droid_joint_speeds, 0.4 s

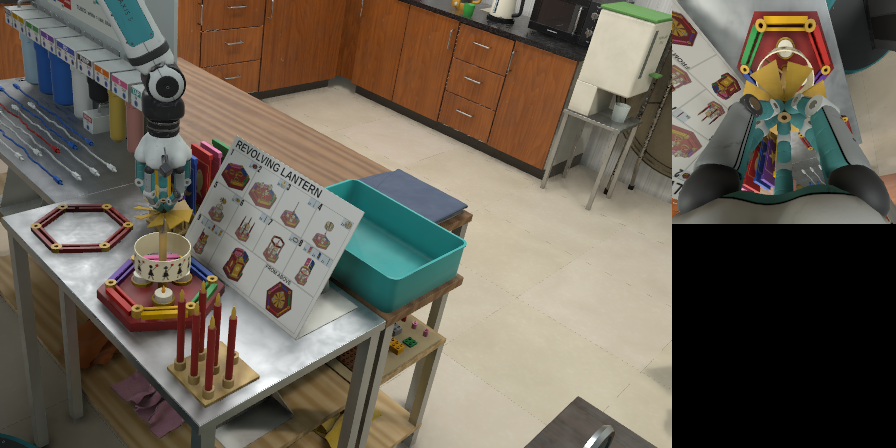R joints 26 32 121 -1 27 -117, 457 -200 1037, 0 -1 -100, -4 100 -1, 9, tips 0 -14 146, 13 -4 146, 8 10 146, -7 9 146, -12 -4 146. Torso joints 883. Base. Camera -258 -1159 1715, 70 51 -50, 65 -75 14

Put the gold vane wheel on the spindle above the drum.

[0.00, 0.20, -0.05, -0.01, -0.15, 0.01, 1.00, 0.000, 0.000, 0.000, 0.000, 0.000, 0.000, 0.000, 0.000, 0.000, 0.000, 0.000, 0.000, 0.000, 0.000, 0.000, 0.000, 0.000, 0.000, 0.000]
